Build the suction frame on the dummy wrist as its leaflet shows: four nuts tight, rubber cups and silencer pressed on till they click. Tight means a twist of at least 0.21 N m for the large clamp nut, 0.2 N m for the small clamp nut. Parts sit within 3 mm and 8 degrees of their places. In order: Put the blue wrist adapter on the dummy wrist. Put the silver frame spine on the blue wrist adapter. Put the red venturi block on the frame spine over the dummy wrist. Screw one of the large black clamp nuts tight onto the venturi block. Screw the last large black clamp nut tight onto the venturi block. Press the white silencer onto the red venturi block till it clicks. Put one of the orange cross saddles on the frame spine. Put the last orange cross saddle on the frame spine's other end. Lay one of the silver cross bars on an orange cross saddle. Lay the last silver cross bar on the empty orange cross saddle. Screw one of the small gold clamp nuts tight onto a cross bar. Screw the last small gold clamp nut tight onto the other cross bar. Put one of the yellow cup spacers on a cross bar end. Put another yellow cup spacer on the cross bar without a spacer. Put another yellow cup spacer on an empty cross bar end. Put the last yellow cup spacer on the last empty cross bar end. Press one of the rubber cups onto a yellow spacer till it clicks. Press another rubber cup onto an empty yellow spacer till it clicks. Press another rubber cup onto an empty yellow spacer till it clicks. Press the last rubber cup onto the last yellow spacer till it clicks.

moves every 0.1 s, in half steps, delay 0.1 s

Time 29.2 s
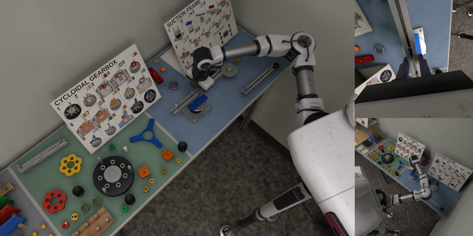C563 R527771423500600499569500427024e616711434

hold
hold
hold
R500520498
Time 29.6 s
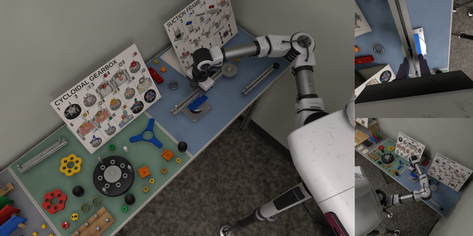C563 R527772423500600500569500427024e616711434

R500544498
R500556498
R500550500
R500538500
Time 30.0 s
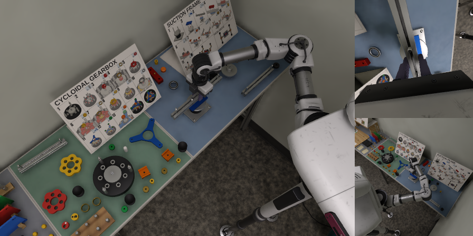C563 R527782423500600499569500427024e616716435

R500528498e496522502
R500514498
hold
hold
